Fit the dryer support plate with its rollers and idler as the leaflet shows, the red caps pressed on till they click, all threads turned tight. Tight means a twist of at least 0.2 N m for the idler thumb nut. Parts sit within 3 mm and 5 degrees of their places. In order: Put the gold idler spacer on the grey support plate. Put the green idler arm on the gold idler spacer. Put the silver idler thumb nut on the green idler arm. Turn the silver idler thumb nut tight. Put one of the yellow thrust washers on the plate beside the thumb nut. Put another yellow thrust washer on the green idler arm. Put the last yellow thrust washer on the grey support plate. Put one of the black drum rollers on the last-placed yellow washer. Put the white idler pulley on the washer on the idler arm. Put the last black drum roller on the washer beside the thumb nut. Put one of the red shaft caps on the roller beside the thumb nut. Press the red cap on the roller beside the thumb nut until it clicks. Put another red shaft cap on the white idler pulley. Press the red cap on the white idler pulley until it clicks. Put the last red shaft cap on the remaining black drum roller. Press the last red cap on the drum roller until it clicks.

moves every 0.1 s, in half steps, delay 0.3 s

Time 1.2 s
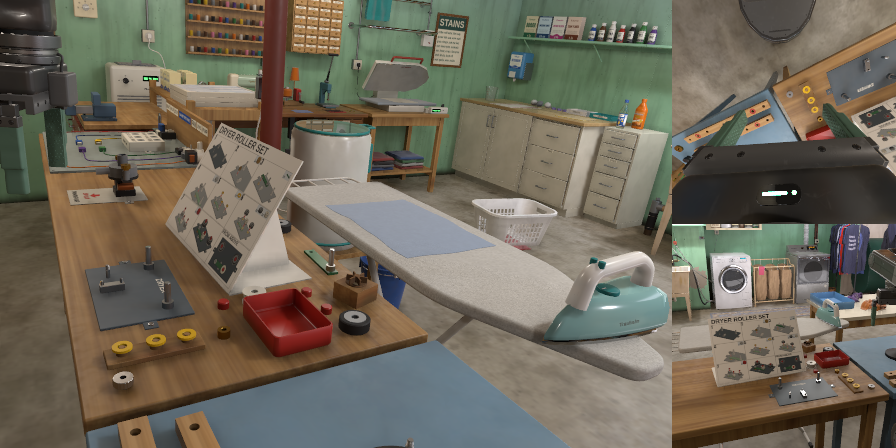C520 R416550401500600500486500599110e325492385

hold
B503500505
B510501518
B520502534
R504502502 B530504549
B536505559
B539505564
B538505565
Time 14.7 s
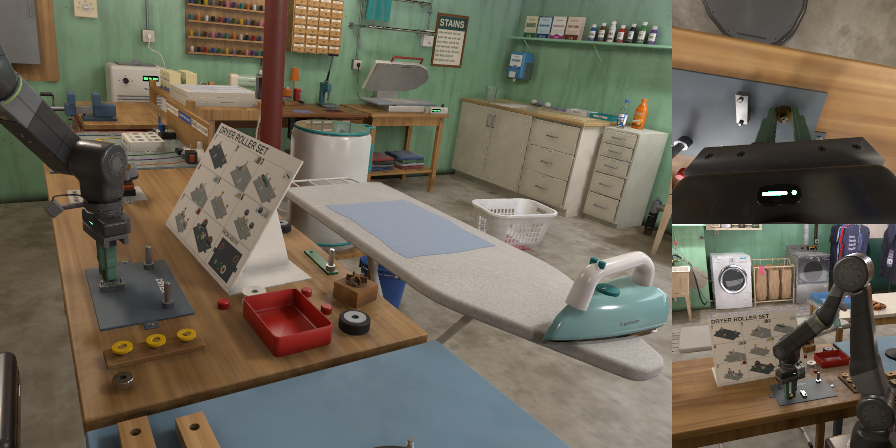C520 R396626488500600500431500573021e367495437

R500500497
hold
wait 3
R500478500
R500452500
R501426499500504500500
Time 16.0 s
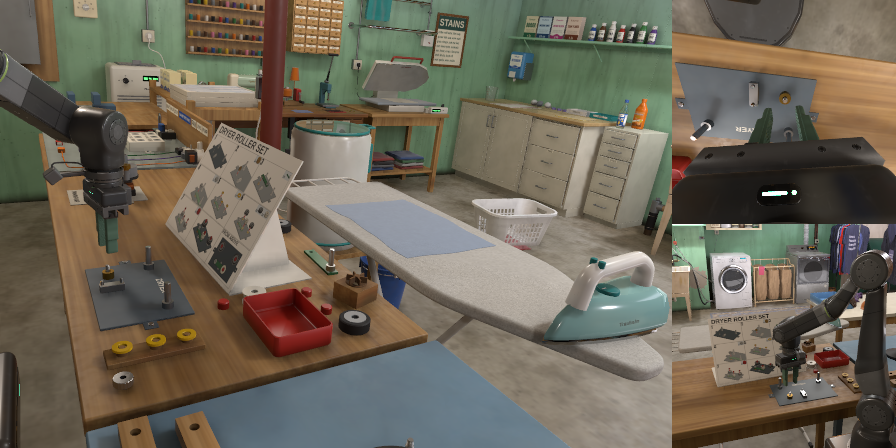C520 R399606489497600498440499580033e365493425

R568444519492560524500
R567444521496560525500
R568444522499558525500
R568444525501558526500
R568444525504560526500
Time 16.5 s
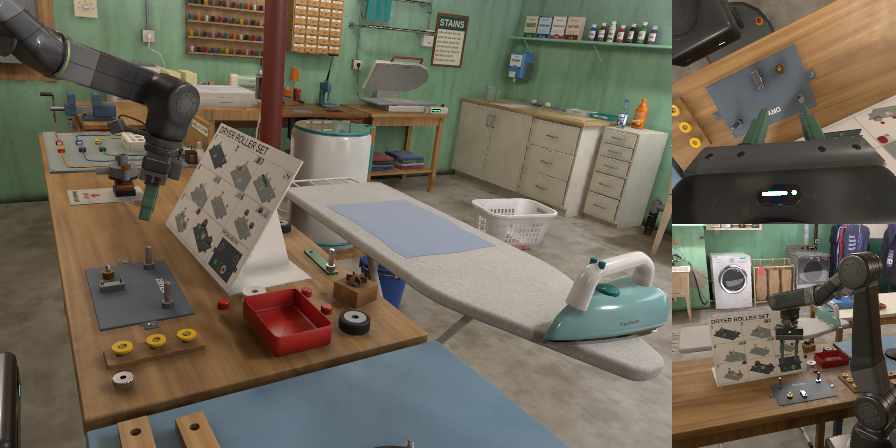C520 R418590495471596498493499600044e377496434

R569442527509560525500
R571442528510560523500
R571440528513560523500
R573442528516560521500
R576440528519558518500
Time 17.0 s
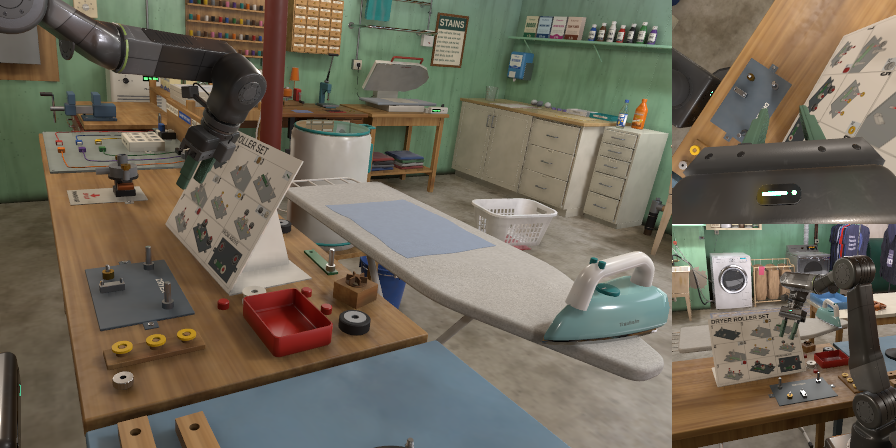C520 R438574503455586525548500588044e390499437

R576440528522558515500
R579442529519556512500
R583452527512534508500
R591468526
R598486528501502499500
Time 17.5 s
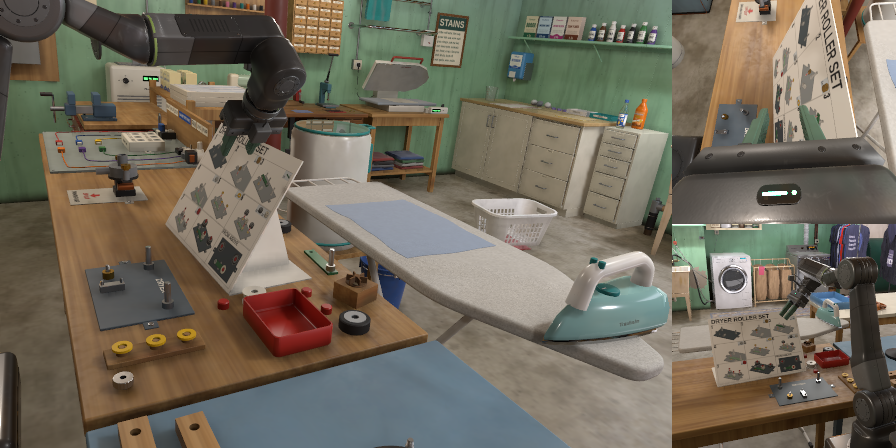C520 R460558511466571561587500549044e397501433

R599496530
R597502531
R595512531
R578542527
R558574520
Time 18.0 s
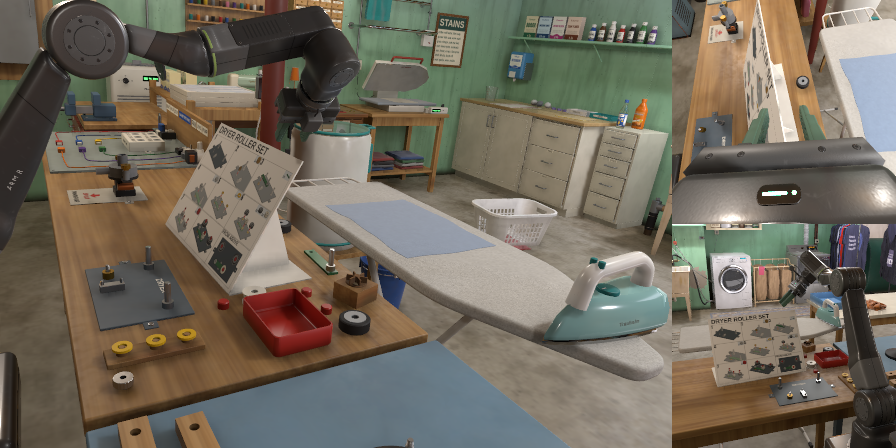C520 R487554519468570564590501544044e419515444

R539590514
R525598510
R514602506
R507604502
R503600500
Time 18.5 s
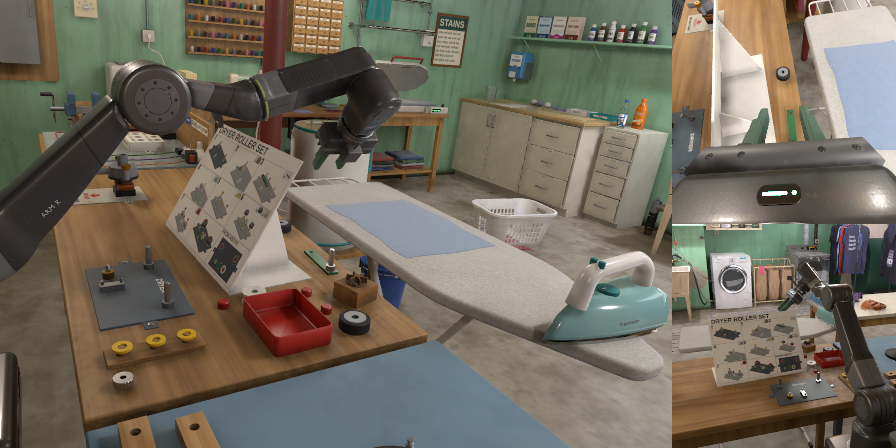C520 R502574525468569565590500544044e434531450

R503596500
R503582500
R503568500
R500546500
R499530499
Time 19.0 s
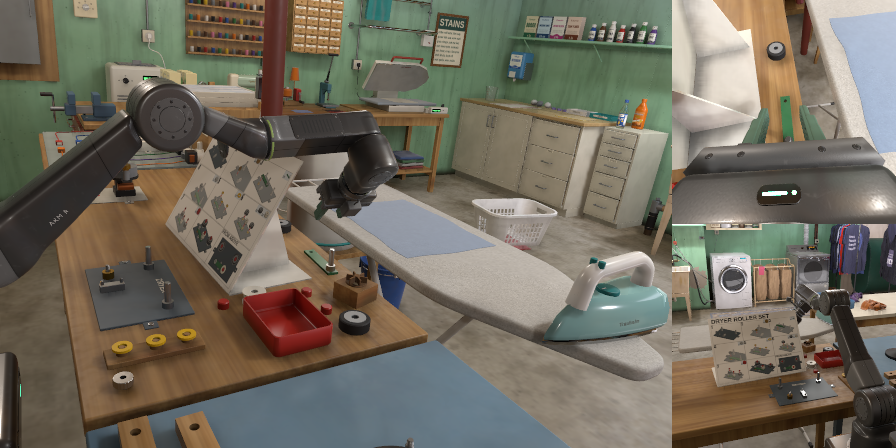C520 R504601525468569565590500544044e438537453

R499514499
hold
hold
hold
hold
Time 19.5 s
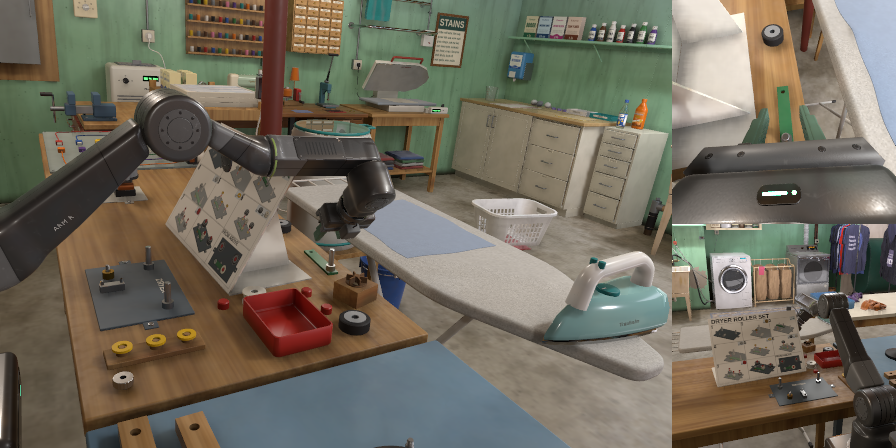C520 R505609525468569565590500544044e440540453

R497498500
R496496501
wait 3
R497520497500498500500
R499542496
R500558497500498500500
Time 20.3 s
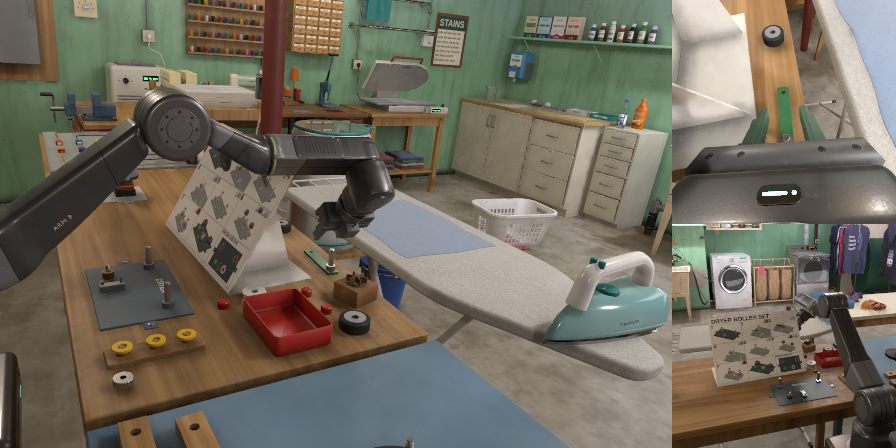C520 R504609526468569565590500544044e439540454

R499562499
R497552500
R497536500
R499516499
R499504499
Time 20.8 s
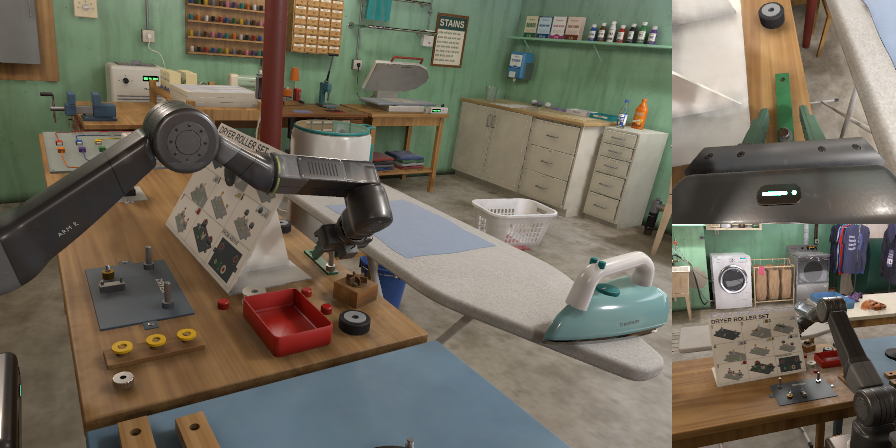C520 R504623525467569564589500546044e443546455

hold
R499498499500500500460
R499498499500500500460
R499498499500500500460
R497498500
hold
R497498500500500500475
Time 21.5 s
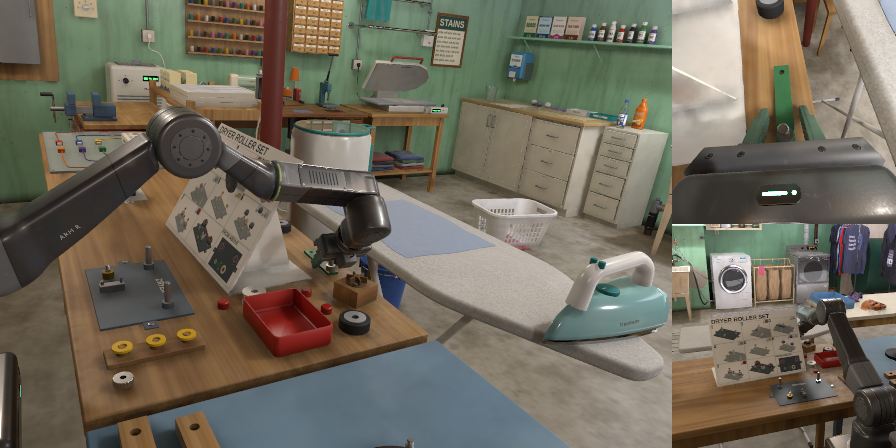C520 R504626525467569564589500545044e443547455

hold
hold
hold
R499498499
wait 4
R499476499
R499452499
R496422498
R495404497
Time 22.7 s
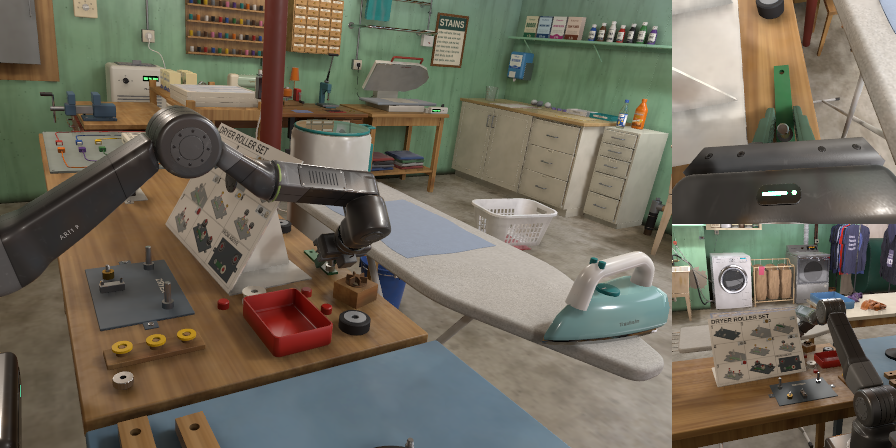C520 R504624525467569564589500545026e443546455

R493394495
R493392495
R493392495
R493392495
R493394495
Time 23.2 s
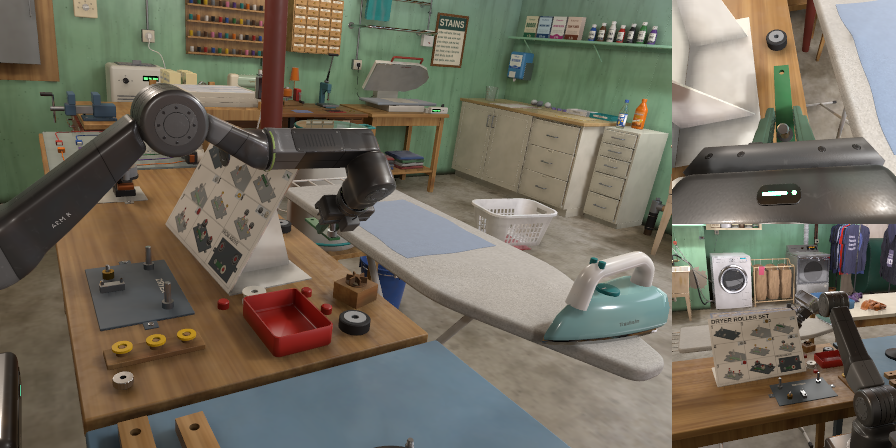C520 R503599525467570564589500545026e437536452

R490394495
R479398489503498500500
R466402482
R450410475
R437424468500498500500
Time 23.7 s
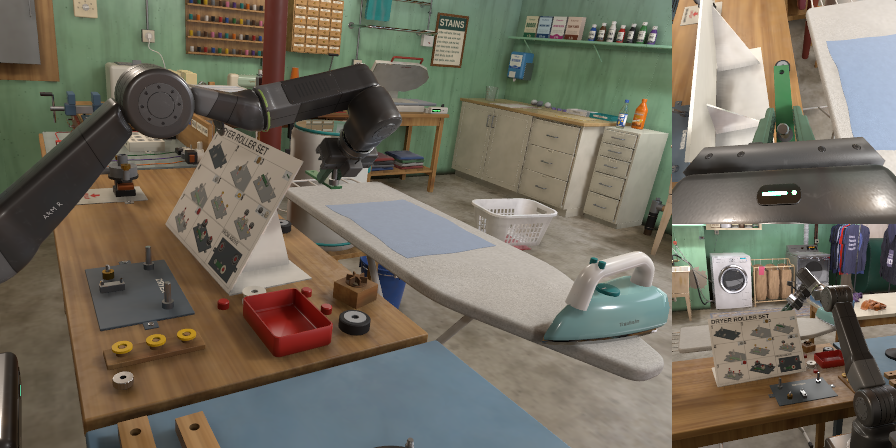C520 R501570523467569564589500546026e432529449

R423454459
R412482452500496500500
R407500449
R408510451
R413530454499498501500
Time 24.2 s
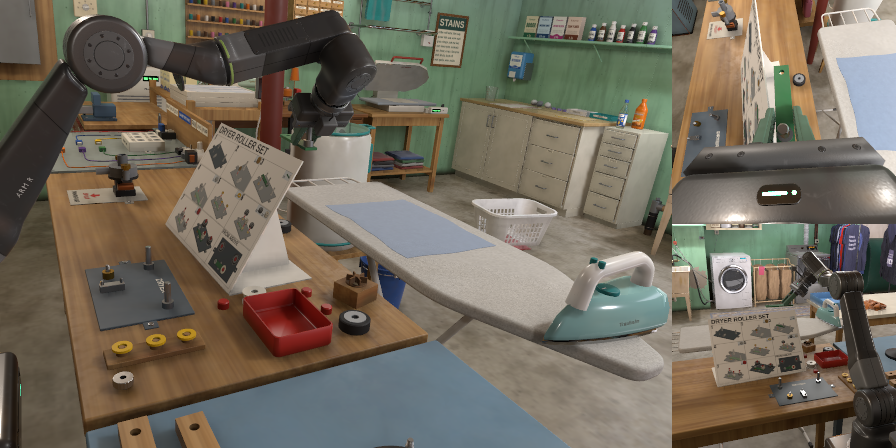C520 R482554513466569564588499547026e415511440

R419548457499496501500
R423556459
R422556457
R422556457
R422556457
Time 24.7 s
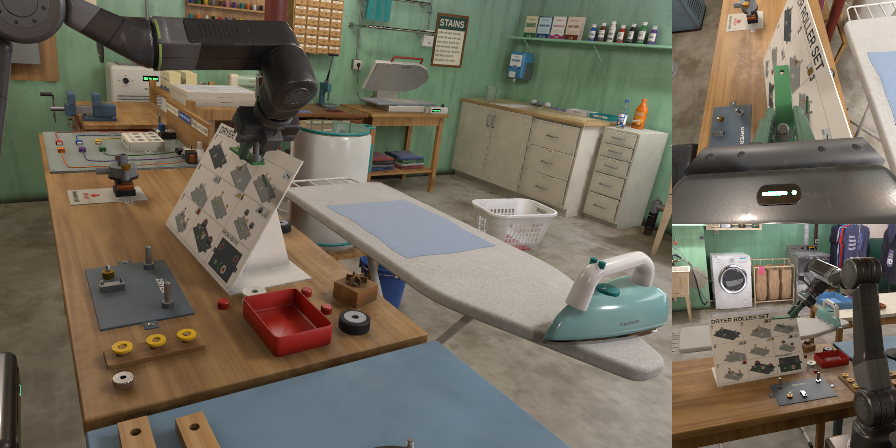C520 R459564501465569563587500549026e396499429

R423556459
R423556459
R422556457
R422556457
R423556459
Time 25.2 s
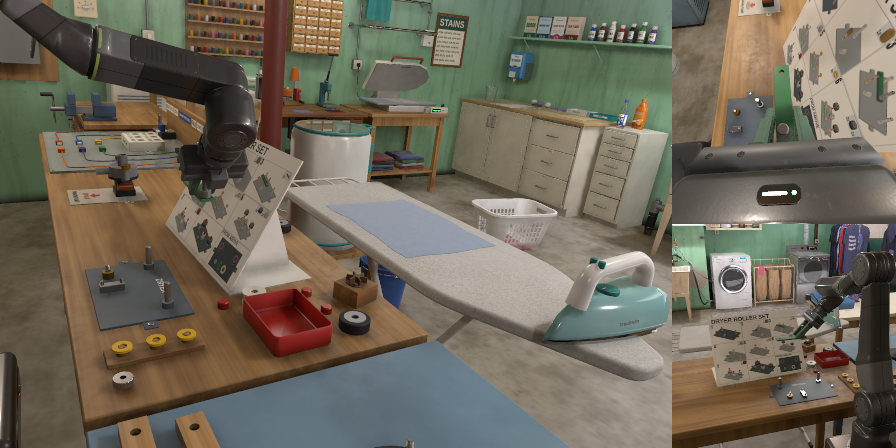C520 R437581490465569563587500549026e382494422

R423556459
R424556460
R430554463
R442546468
R453538475
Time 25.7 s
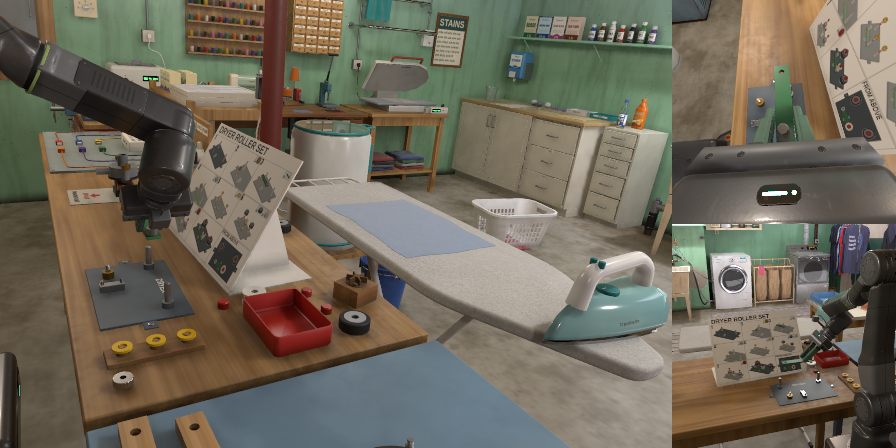C520 R416597478465569563587500549026e373492416

R470530481
R484524491
R495512497
hold
hold
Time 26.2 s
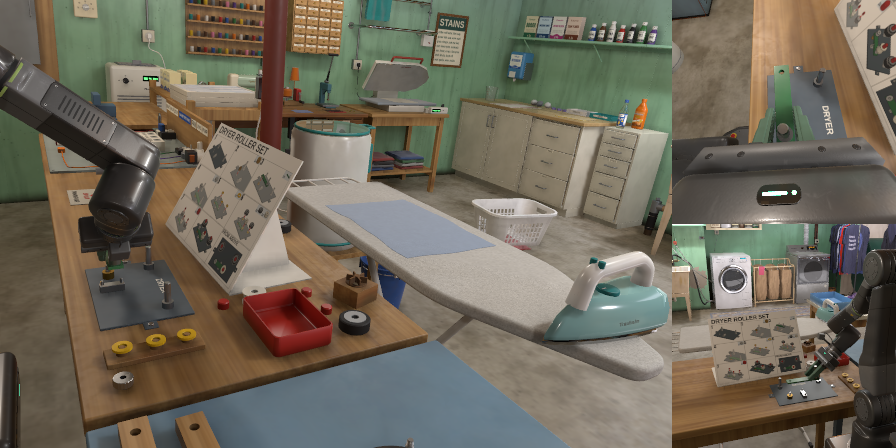C520 R405608472465569563587500549026e372492416

hold
R500500500
R501502501
hold
hold
hold
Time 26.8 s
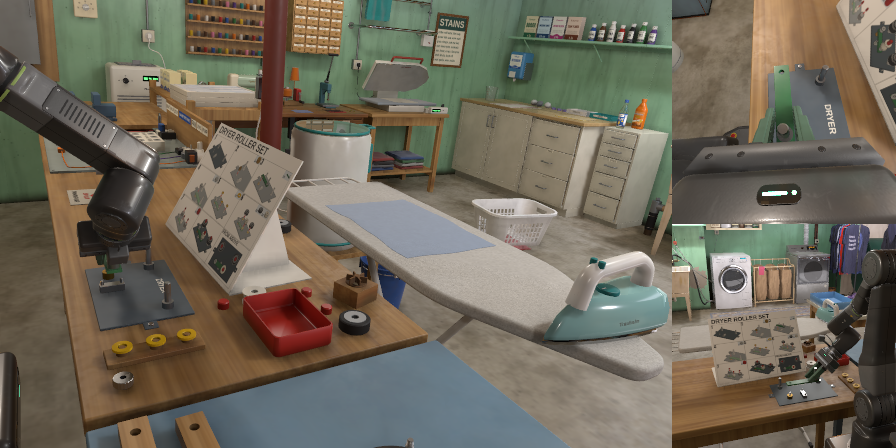C520 R405609473465569563587500549026e373492416

R500514497
R500528497
R500534500
R500534500
R499528499
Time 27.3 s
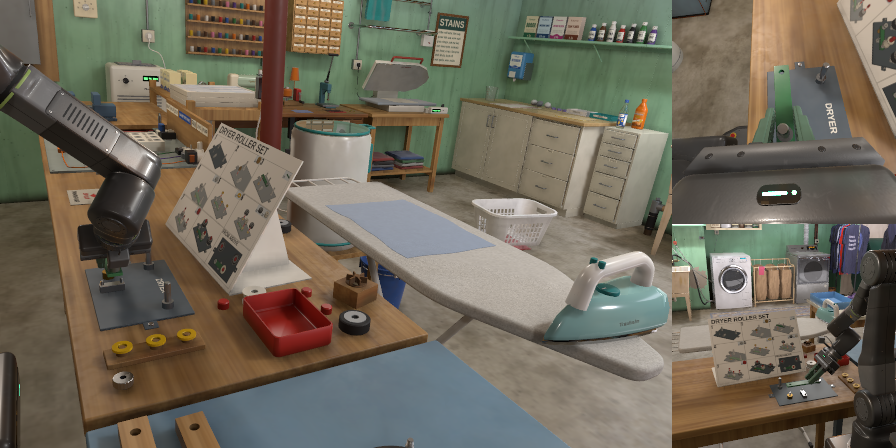C520 R405612472464569563587500549026e376493418

R499520499
R499516499
R500514500
R501508499
R500502497
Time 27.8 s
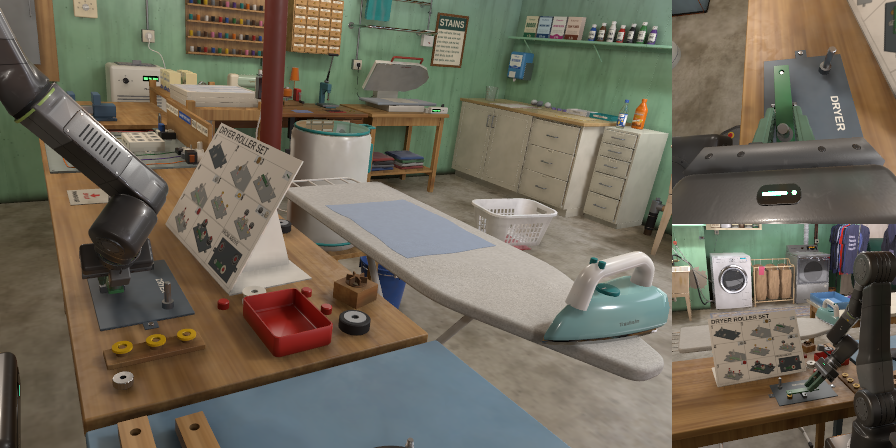C520 R405619472464569563587500549026e385495423

hold
hold
R500498497
hold
R500498497500500500512
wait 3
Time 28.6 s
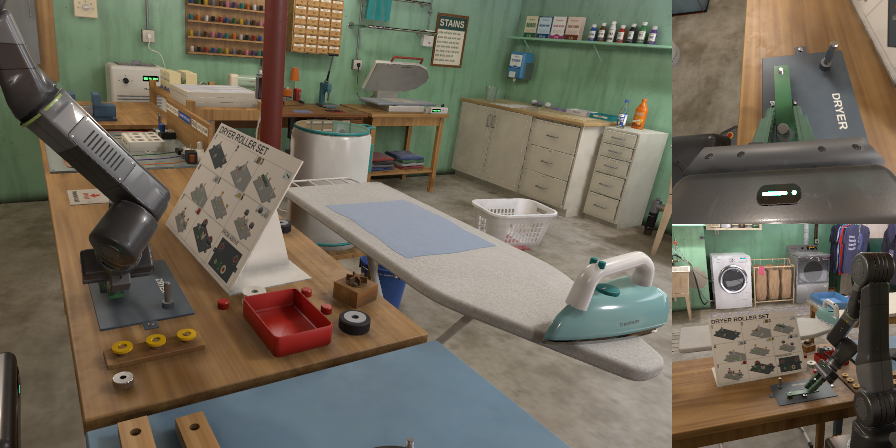C520 R405621472465569563587500549026e386496423

hold
hold
R499478499
R499450499
R499422499
R502408493500500500508
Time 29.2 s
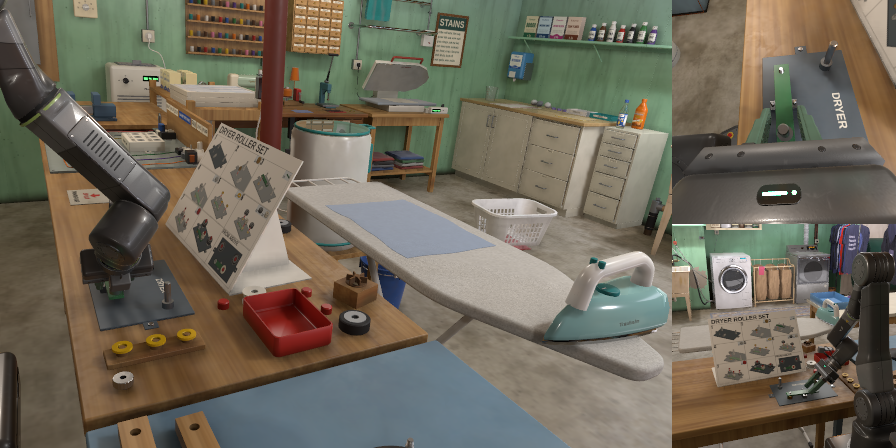C520 R405620472464569563587500549038e384495422

R516426461
R531456427499498499500
R541486405486486491500
R543510395471474483500
R545520391465468475500
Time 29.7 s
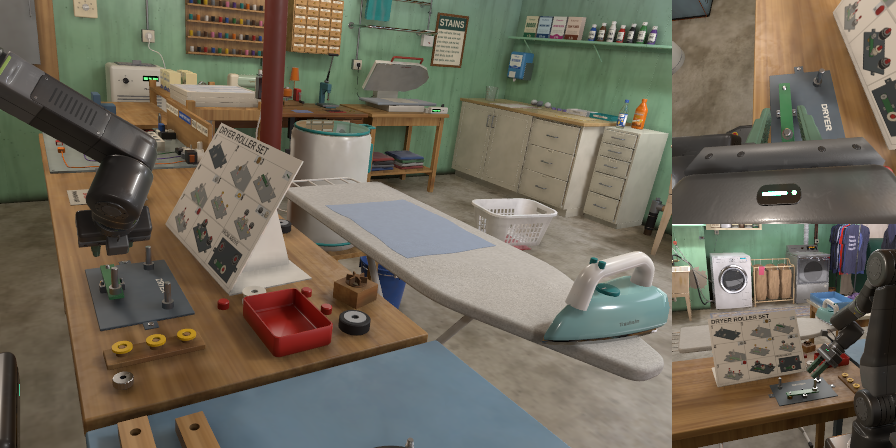C520 R408601466465569563587500549038e366492412

R547522388463464471500
R547524388464462465500
R549526389465462464500
R549528392468462464500
R548530401472464463500
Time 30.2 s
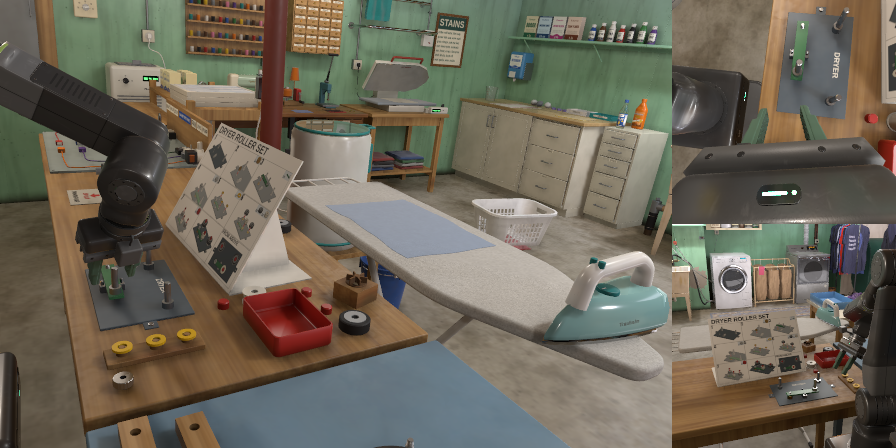C520 R420603437469590532571499570046e366492411

R540534419479472468500
R530538438486478475500
R518536463490486485500
R508530482493494493500
R503518495
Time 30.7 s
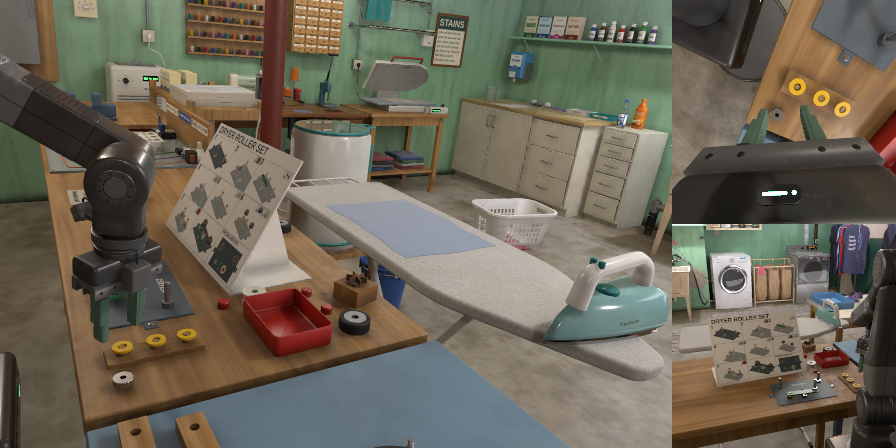C520 R432611411495600504547499588046e367492411

hold
hold
hold
R499512501
R499526501
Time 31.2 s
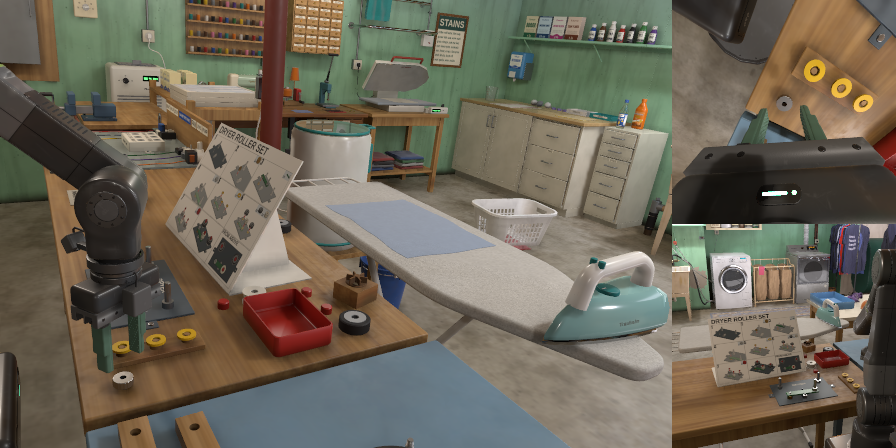C520 R434616407500600500543500590046e370492411

R500538500
R500540500
R500532500
R499522501
R499510501
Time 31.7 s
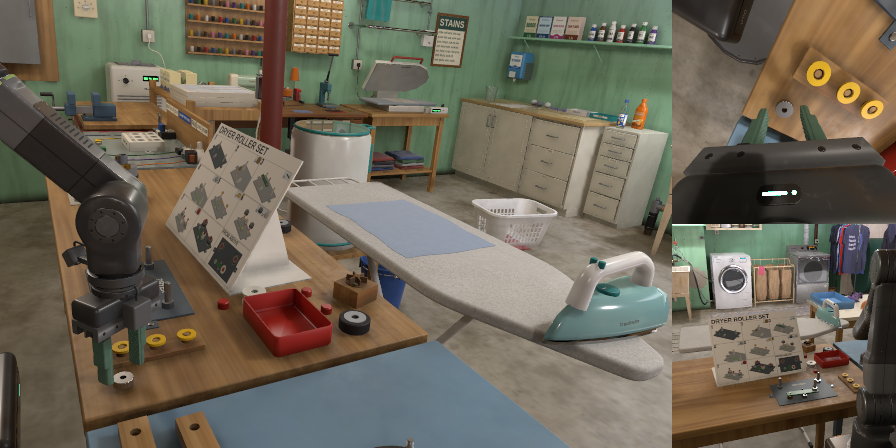C520 R434624407500600500543500590046e377493413

hold
hold
R500500500500500500460
R500500500500500500460
R500500500500500500460
R500498500501500499464
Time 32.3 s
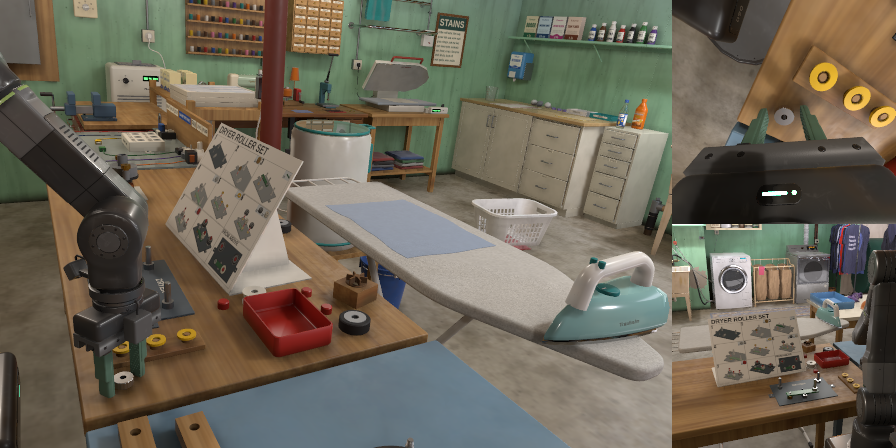C520 R434627408500600500543500591046e380493413

hold
hold
R499500501
hold
hold
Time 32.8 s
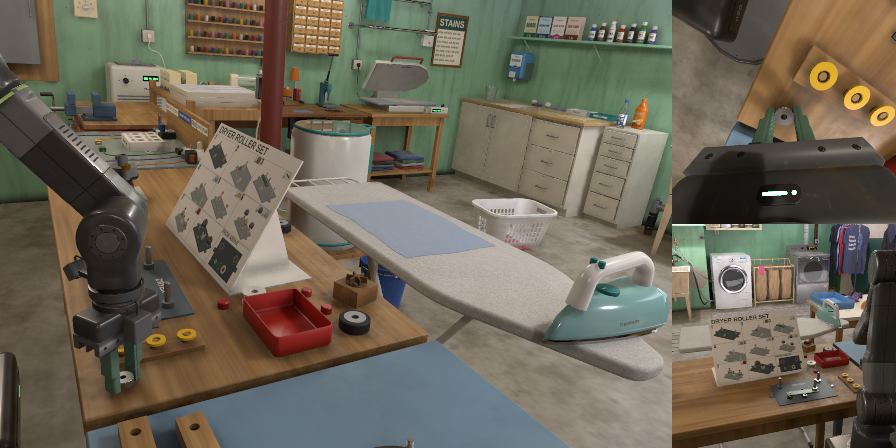C520 R434627408500600501543499590027e380493413

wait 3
R497476503500496500500
R495454510500490500500
R482444534499470499500
R471442558499448501500
R465448572500438500500
R464456577501434501500
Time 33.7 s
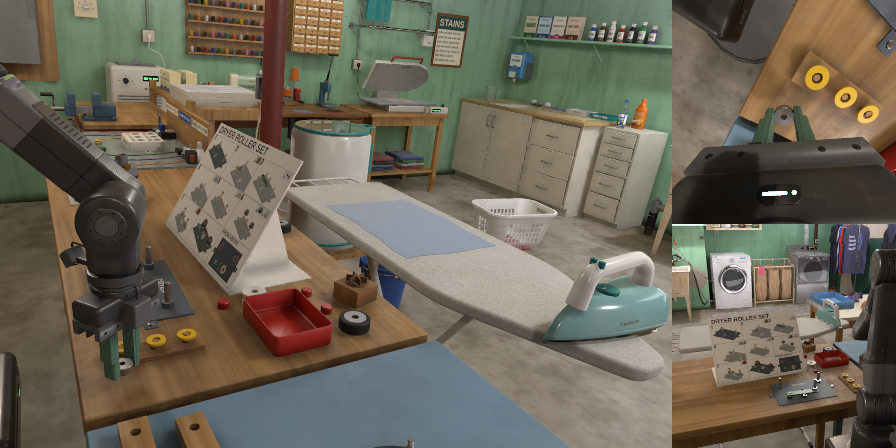C520 R433619411501600500532500595027e370492412

R462460577501432501500
R464462577501432501500
R464470577501432501500
R464480577501432501500
R464490577501432501500
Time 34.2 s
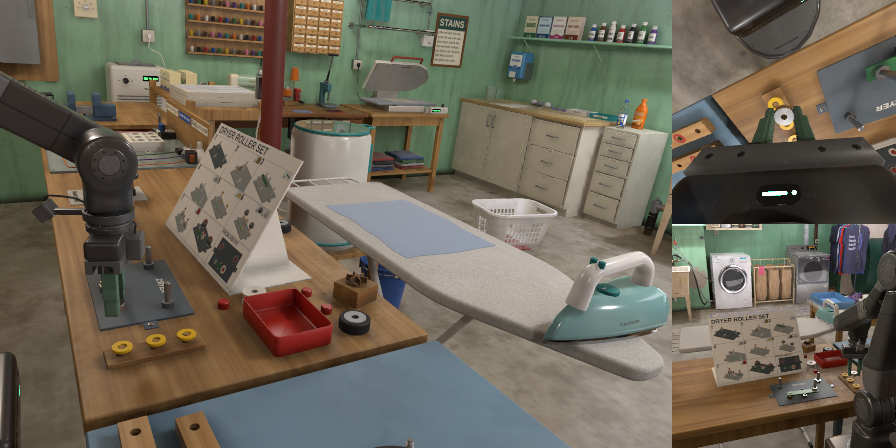C520 R423606432500600500470501595026e354492405

R464498577500432500500
R463500579500432500500
R463500579501432501500
R464500577501432501500
R466500579501432501500
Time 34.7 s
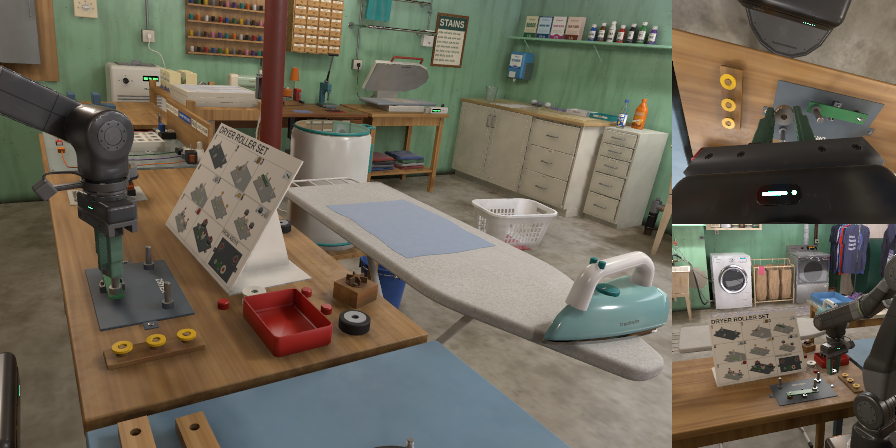C520 R413603453501600499418501558026e356492403

R464494577501432501500
R464490577501434501500
R465492574501434501500
R468500572500436500500
R473516559500448500500
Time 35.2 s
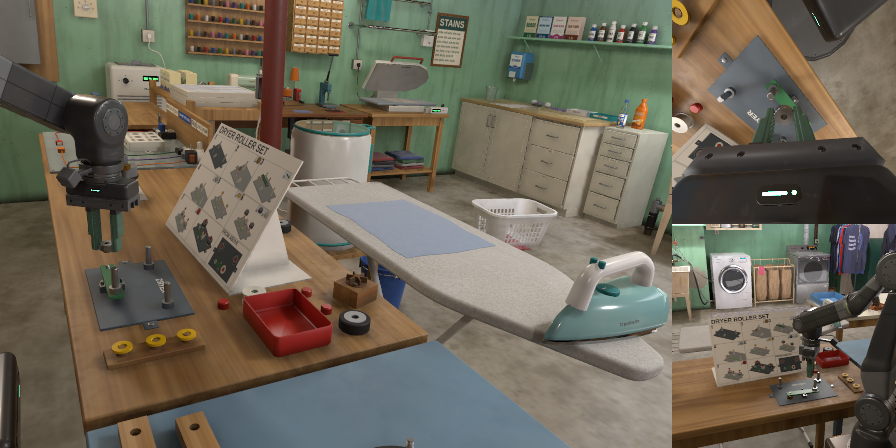C520 R403602474500600500400500497026e361492410

R479528546501462501500
R489532523501480501500
R498528507
R501516499500498500500
R500504497
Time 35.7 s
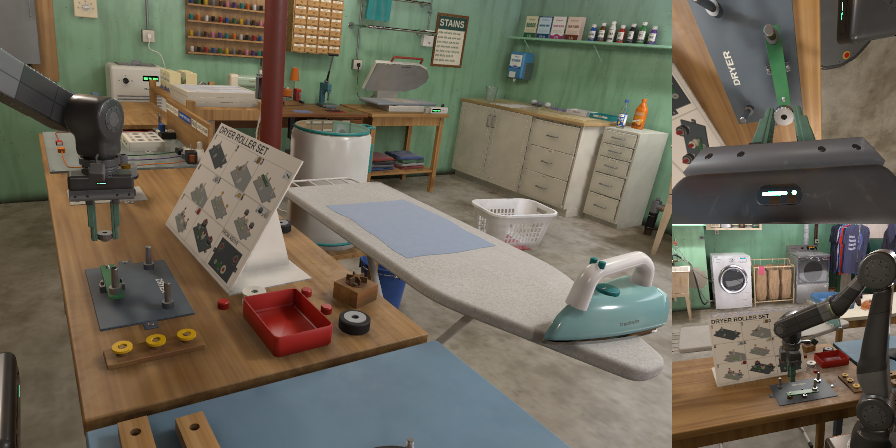C520 R396607488500600500410500456027e364492422

hold
hold
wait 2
R501518499
R501536499503502500500
R503540500
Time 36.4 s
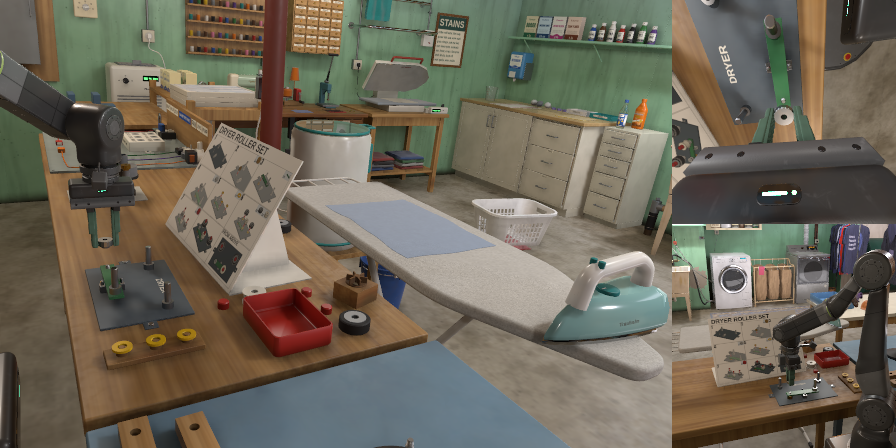C520 R396609488500600499411500455027e364493424

R501536499
R499528499
R499518499
R501508499
hold
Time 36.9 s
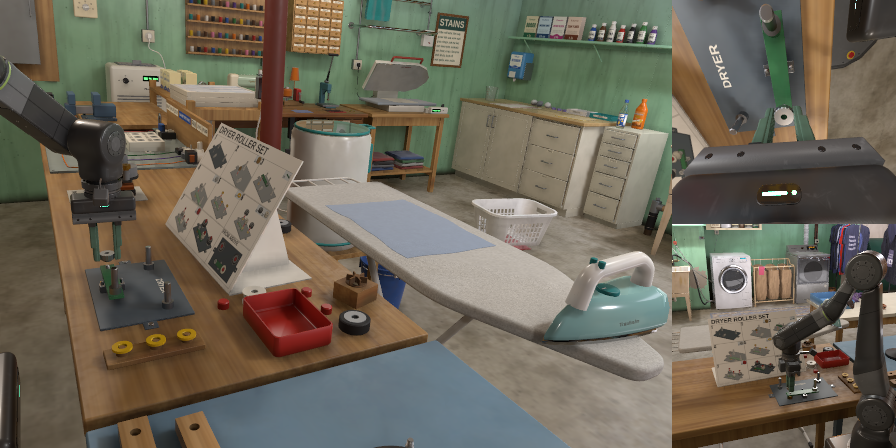C520 R396618488500600501410500455027e366494431

hold
R501502499500544500500
R501504499500588500500
R500504497500604500500
R500504497499606501500
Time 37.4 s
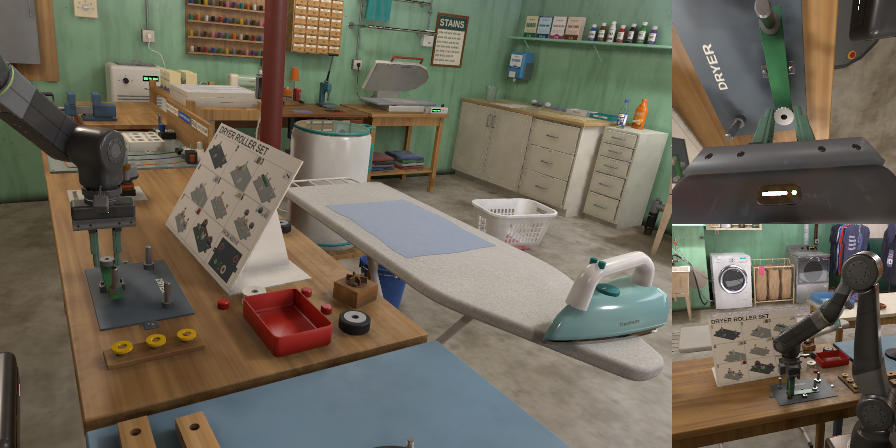C520 R396619488500600501408500460026e366494432

R499504499500606503500
R499502499501606501500
R499502499500606500500
R500502500499606501500
R500502500501606501500
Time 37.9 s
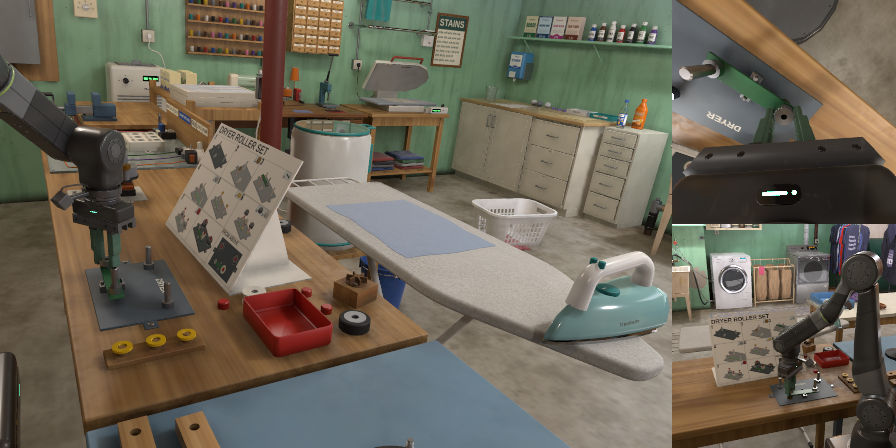C520 R396619488500600501416500554027e366494431

R500502500500606500500
R500502500500606500500
R500502500501606501500
R500502500501606501500
R500502500500606500500
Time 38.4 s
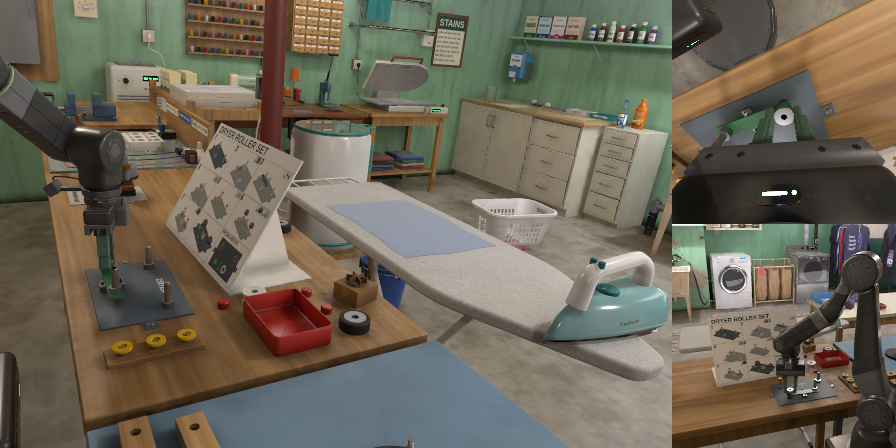C520 R396620488500600500500500600026e366494432

R500502500500606500500
R500502500501606501500
R500502500501604501500
R500502500500598500500
R500502500500562500500
